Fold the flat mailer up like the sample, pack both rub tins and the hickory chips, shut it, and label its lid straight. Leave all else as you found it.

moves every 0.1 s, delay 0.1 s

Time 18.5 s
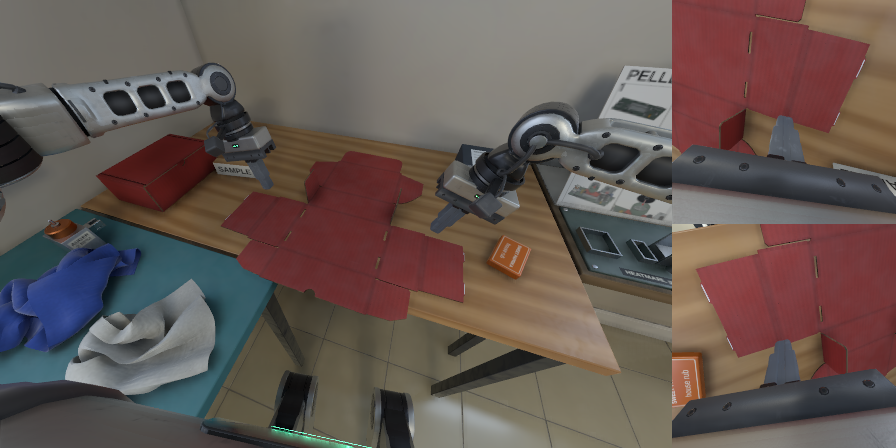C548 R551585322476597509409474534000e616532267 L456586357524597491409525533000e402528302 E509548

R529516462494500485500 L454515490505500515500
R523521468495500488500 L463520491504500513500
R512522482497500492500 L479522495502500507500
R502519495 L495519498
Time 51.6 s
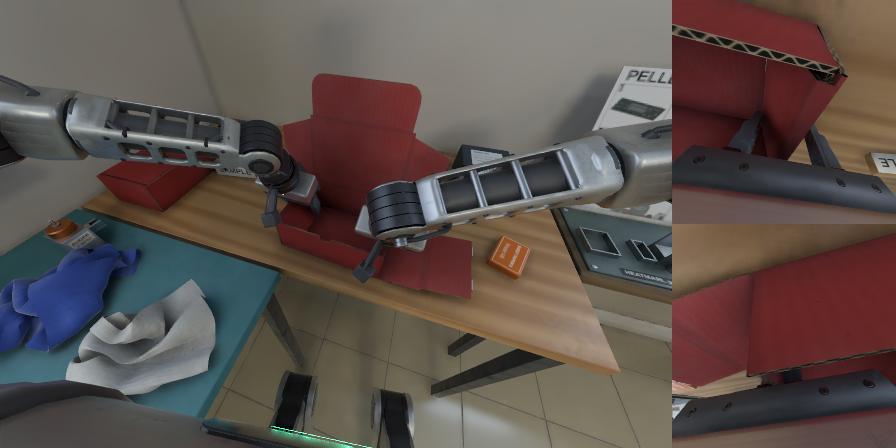C548 R528594325520585548408500539002e585524293 L481592348516591539408500539058e406522305 E509548

L500500501500500500460
L500500501500500500460
L500500501500500500460
L496501503501499501482
L498502501501500502500
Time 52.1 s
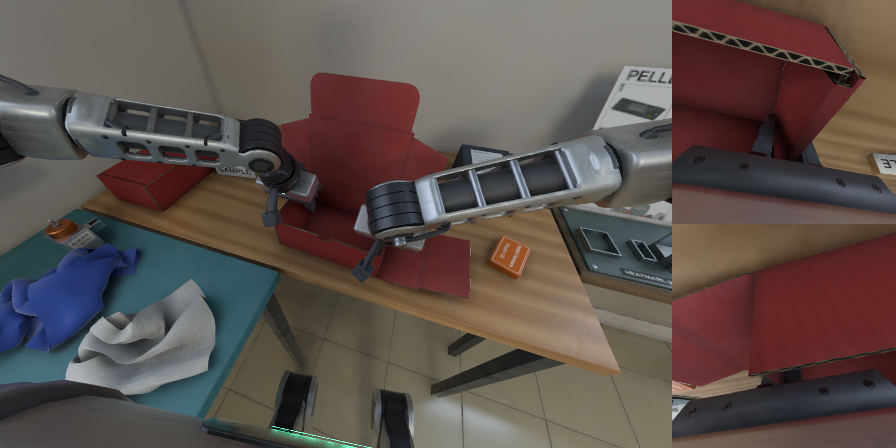C548 R528594326520585548408499538002e585525293 L481592348518591538408502539019e406522305 E509548

hold
L501504499
L501506499500500500497
L501510499500500500507
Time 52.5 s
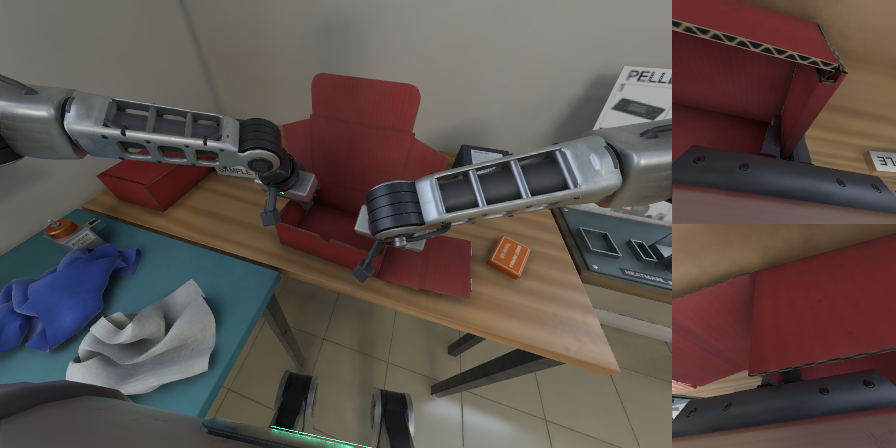C548 R528594325520585548408500539002e585525293 L481592348516591539408500538009e406522305 E509548

L501514499
L501518499499500500500
L501521498
L501521498
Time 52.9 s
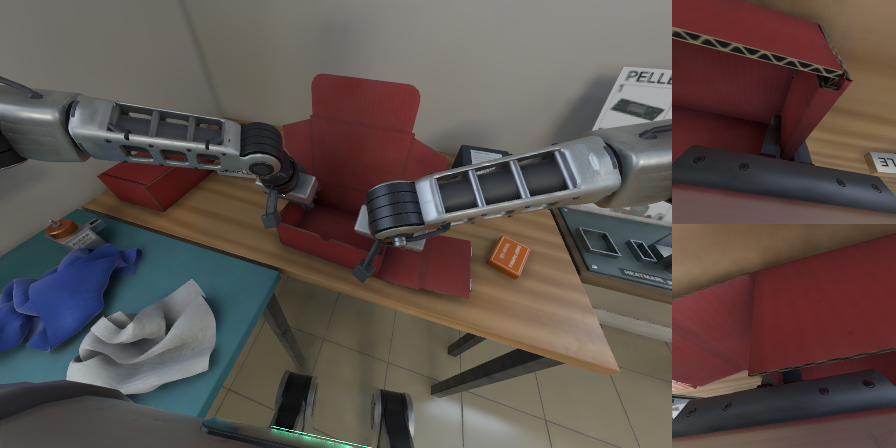C548 R528594326520585548408500539002e585525293 L481593349516590540408499539010e406523305 E509548

L501522498
L501520499
hold
hold
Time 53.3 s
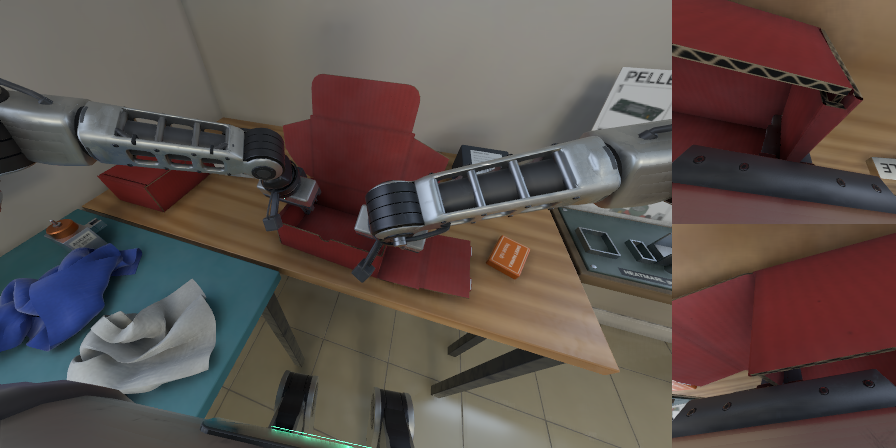C548 R528594326520585548408500539002e585525293 L481595349516591539408499538010e407524306 E509548

hold
R501501501501500499512 L501514499
R501497501 L501509499
R500480501
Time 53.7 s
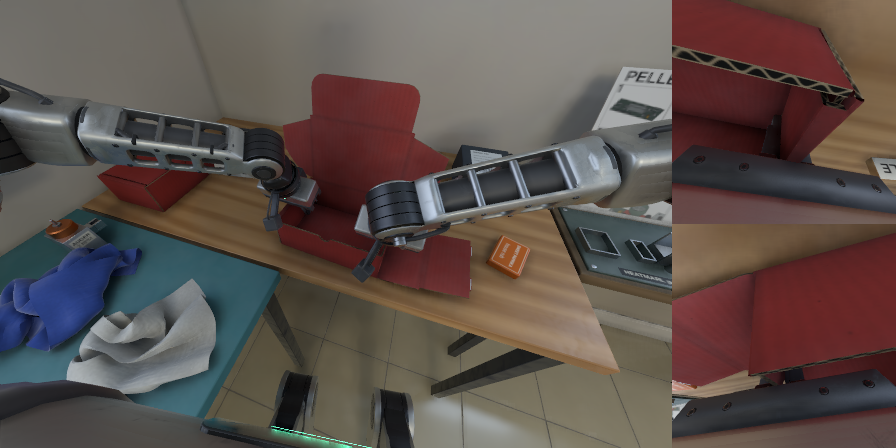C548 R528594326520585548408500539014e585525293 L481595348516591539408499538009e406524306 E509548

R501461500500499501500
R508456497499499506500
R518464493499499511500
R529483489498497517500e557495458 L501508499
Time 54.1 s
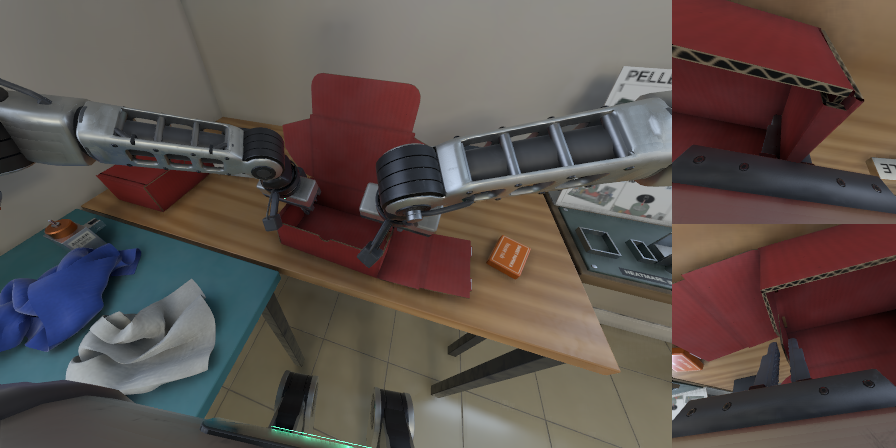C548 R530580325517586548408497538014e590517289 L481595348516591539408499538009e407524305 E509548

R536500485497496523500e568509440
R539507483496496526500
R539507483496496526500
R541508483497496524500
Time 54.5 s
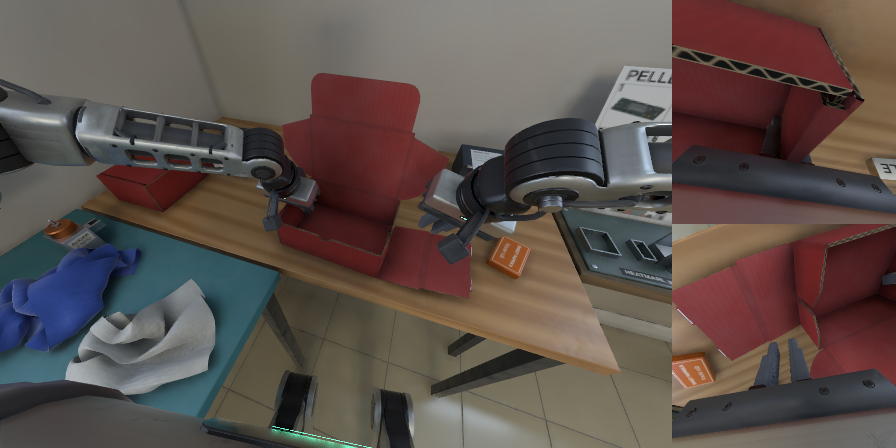C548 R544577318486588545411469534014e617520265 L481595348516591539408499538009e406524305 E509548

R543510482498497521500
R544514483499499514500
R542518484500499506500
R528514489
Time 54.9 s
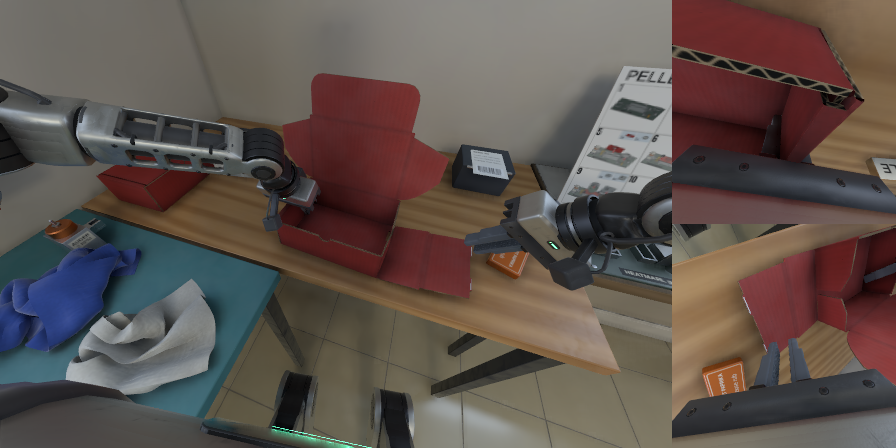C548 R563581310458581541424444532014e629529231 L481595348516591539408499538009e406524305 E509548

R511506496499500500500
hold
hold
R498515501500500499486
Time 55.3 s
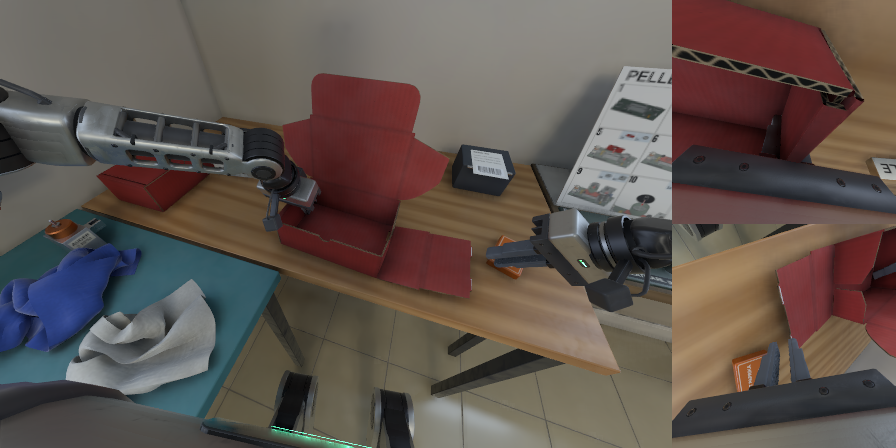C548 R570585307456580541425442532014e630530223 L481595348516591539408499538009e406524305 E509548

R497528501
R497524501
R496513502
R488506506
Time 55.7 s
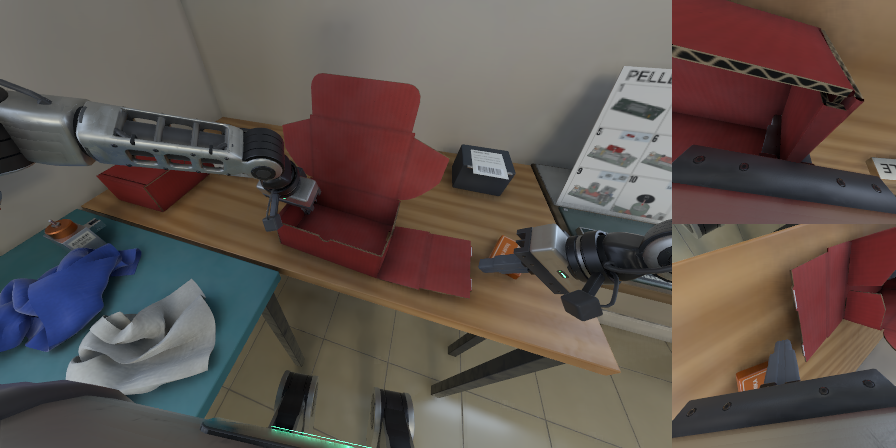C548 R569593307457580541424443532000e630531226 L481595348516591539408499538009e406524305 E509548

R481502509
R484493507501501500500
R491484504
R489477505502501499500
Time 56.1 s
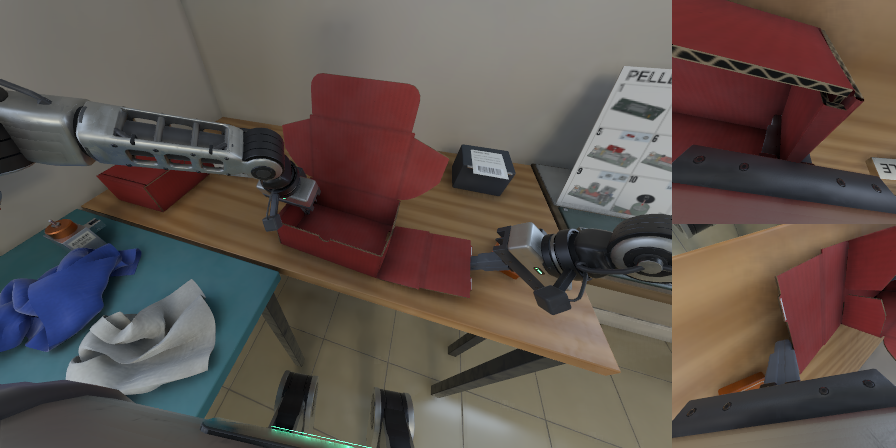C548 R564593310457580542424443532000e629531232 L480595348515591539408499538009e406524305 E509548

R487475507503502499500e500493508
R482475508504503499500e499492514
R478476509504503498500e496492520
R476478511503502497500
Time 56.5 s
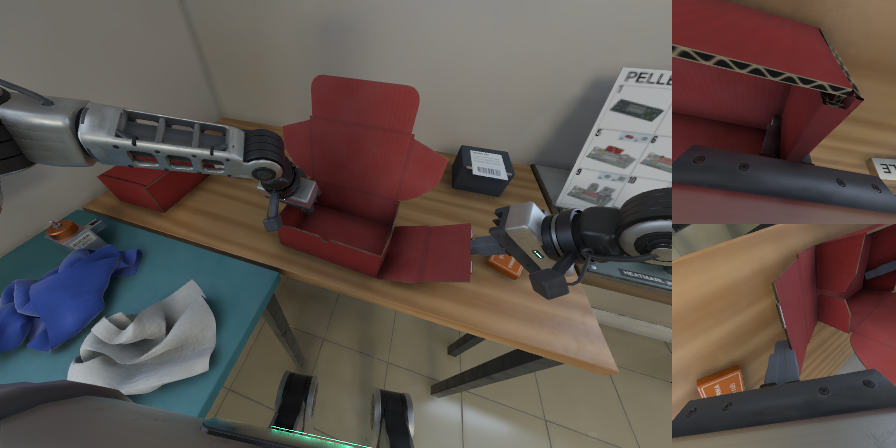C548 R558583312460579546425443532000e629529235 L481596348515591539408499538009e406525305 E509548

R473482512502502497500
R472486512503503496500
R471491513504503495500 L502508499
R472493513503503493500
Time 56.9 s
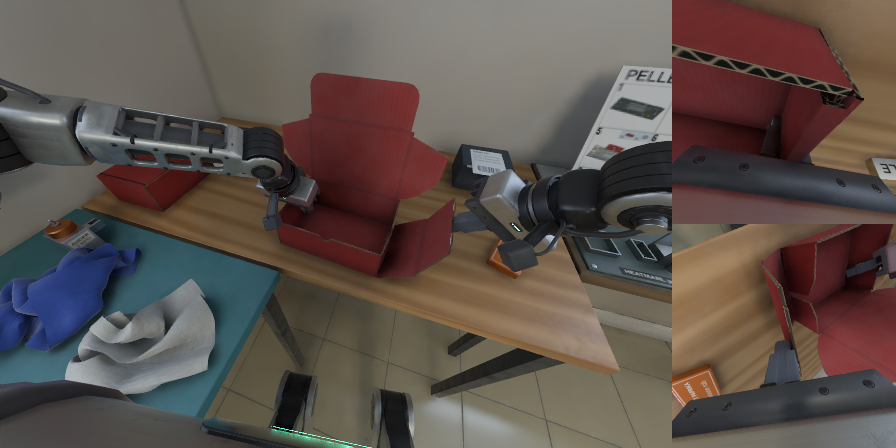C548 R547573317466579551423445533000e625525249 L480595348515591539408499538009e406524305 E509548

R476492511502502493500
R485496507501501496500
hold
hold
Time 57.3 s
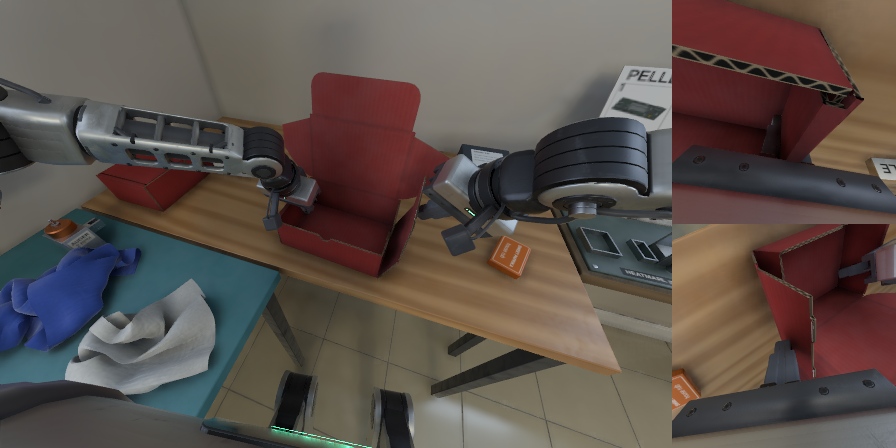C548 R537570321475580555419451534000e618521264 L481595348515591539408499538009e407524305 E509548

hold
hold
R503506500500500498540
R504510500500500496540
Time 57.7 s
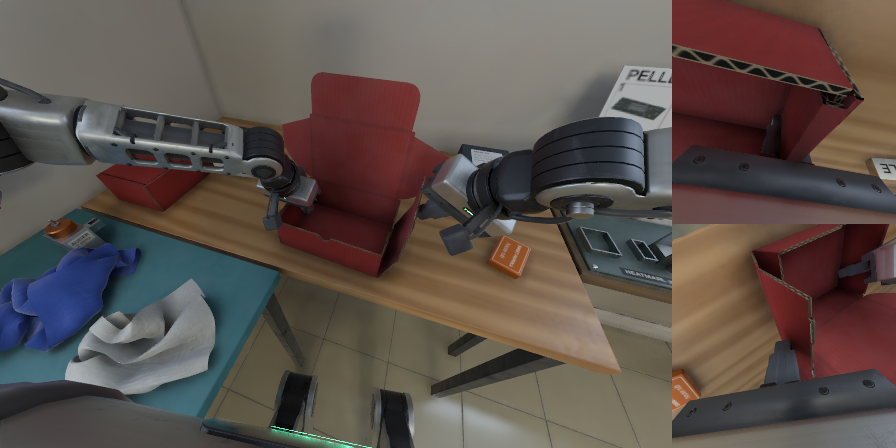C548 R537570321475580555419451534000e618521264 L481595348515591539408499538009e406524305 E509548

R497508503499500496540
R487504506499500497527
R485504507499500498500e483493520
R487505506499500498500e485494517
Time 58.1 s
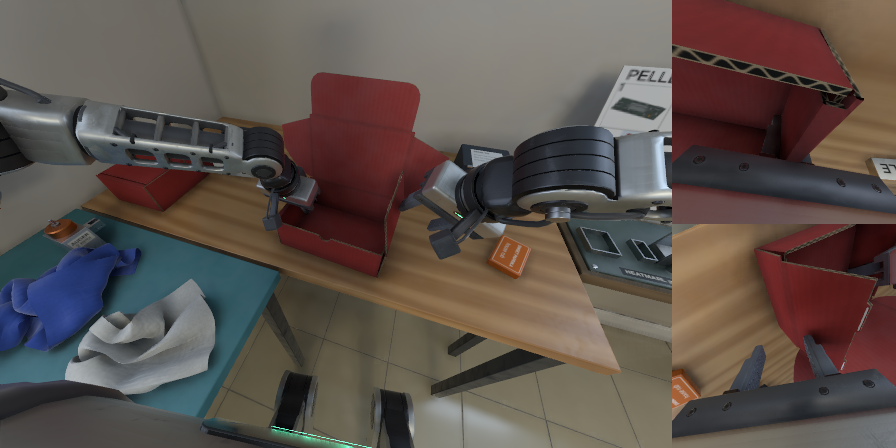C548 R535573322479581555417456534058e615521269 L481595348515591539408499538009e406524305 E509548

R489507505499500498500e489500514
R489508505499500498500
R487508506499500498500
R486507506499500498500
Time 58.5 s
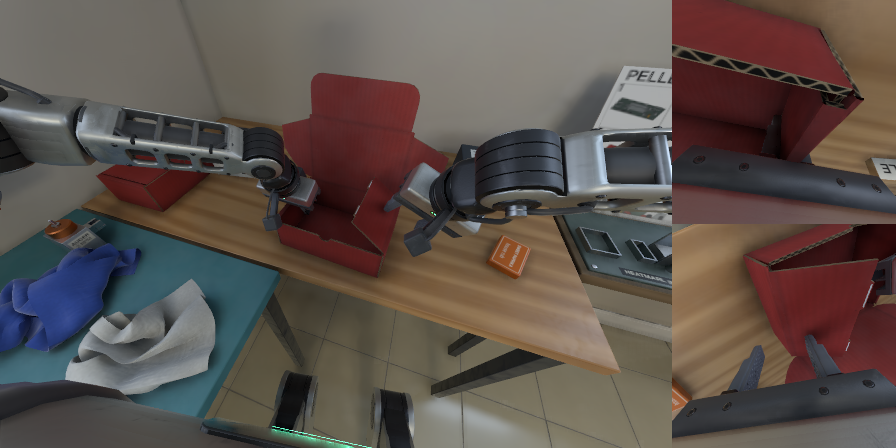C548 R531576324482583554416459535057e609520276 L480595348515591539408499538009e406524305 E509548

R490509504498500497500
R495511502497500494500
R499511501496500492500
R500510501495500490500
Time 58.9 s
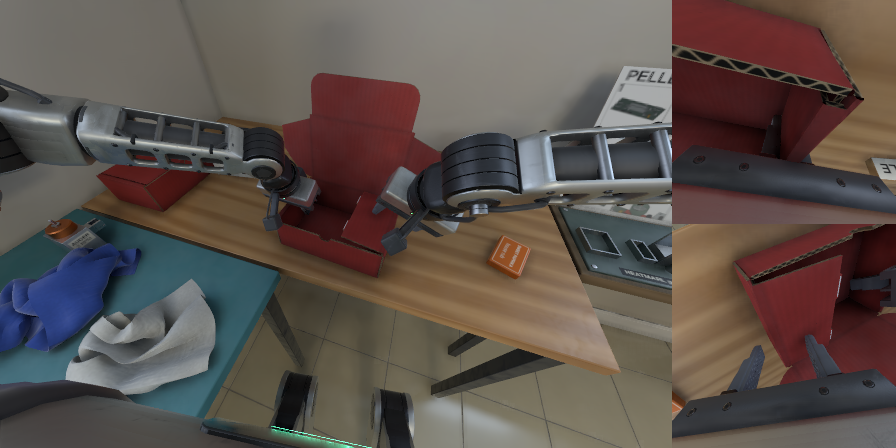C548 R526579326487585552413465536058e603521282 L481595348515591539408499538009e406524305 E509548

R501509501495500490500
R501509501496499489500
R502509500495500488500
R503510500494500488500
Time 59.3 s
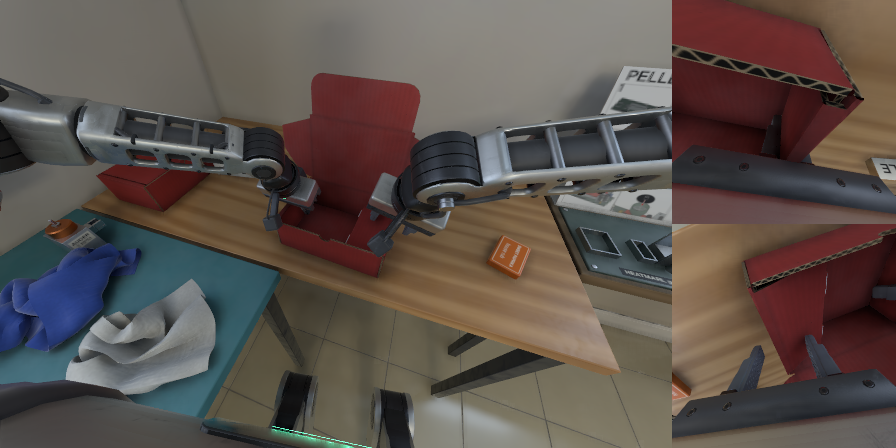C548 R527582326500589546409481537058e595519287 L481595348515591539408499538009e406524305 E509548

R506514506495500489500
R508517511496500491500
R506518508
R503517503499500498500
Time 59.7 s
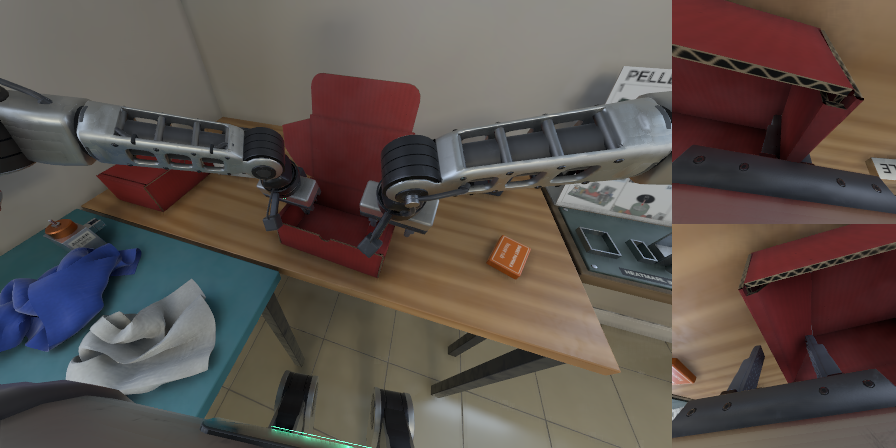C548 R528587328515591540407498538058e588519291 L481595348515591539408499538009e407524305 E509548

R501511501
hold
hold
R501501500
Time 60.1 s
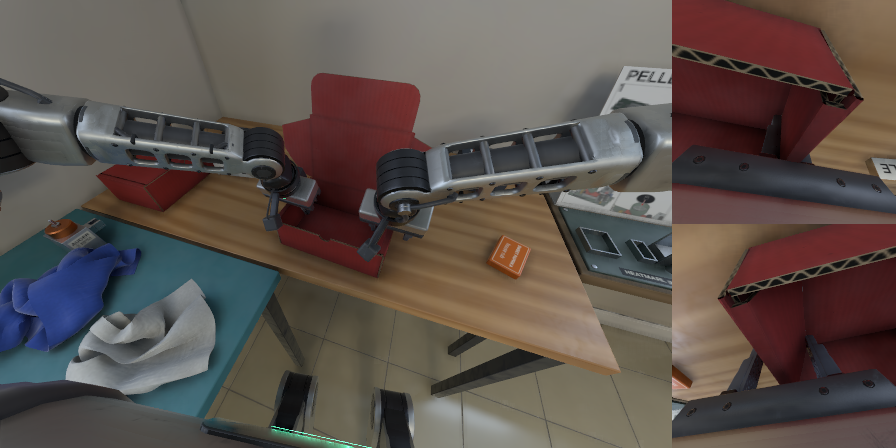C548 R529592328516591539407500538058e587521292 L481595348515591539408499538009e407524305 E509548

R501501500500500500460
R501501500500500500460
R501501501500501500465
hold
